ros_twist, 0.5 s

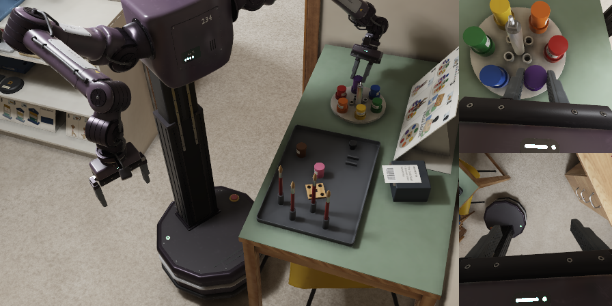R 424 -418 430, 0 0 -100, 0 -100 0, 110. L 197 646 79, 21 -55 -81, -93 -36 1, 35. Base. Camera 1310 -626 1447, -59 35 -73, 57 82 -8

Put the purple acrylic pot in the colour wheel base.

right_twist: {linear: {x: 0.000, y: 0.000, z: 0.000}, angular: {x: 0.00, y: 0.00, z: 0.00}}
right_gripper: {position: 0.110}
left_twist: {linear: {x: -0.001, y: 0.000, z: -0.035}, angular: {x: 0.01, y: -0.01, z: -0.01}}
left_gripper: {position: 0.031}
cmd_vel: {linear: {x: 0.000, y: 0.000}, angular: {z: 0.000}}
